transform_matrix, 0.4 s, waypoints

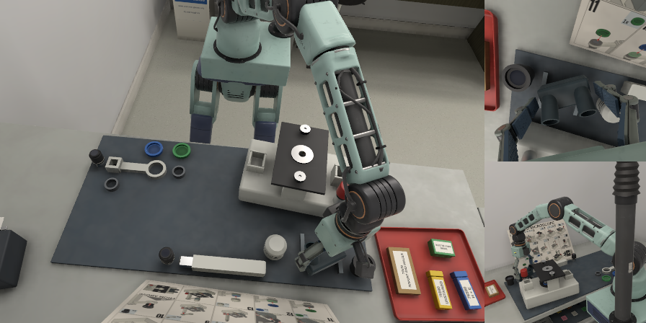R 617 264 61, 0 -1 -100, 50 -87 0, 114. Base. Camera 862 56 767, -56 -1 -83, -9 99 5
matrix: 0.869 0.496 -0.004 0.617 0.496 -0.869 -0.006 0.264 -0.007 0.004 -1.000 0.061; gripper: 0.114
base: 0.000 0.000 0.000

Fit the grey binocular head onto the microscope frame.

matrix: 0.868 0.496 0.005 0.617 0.496 -0.869 0.002 0.264 0.006 0.000 -1.000 0.061; gripper: 0.084
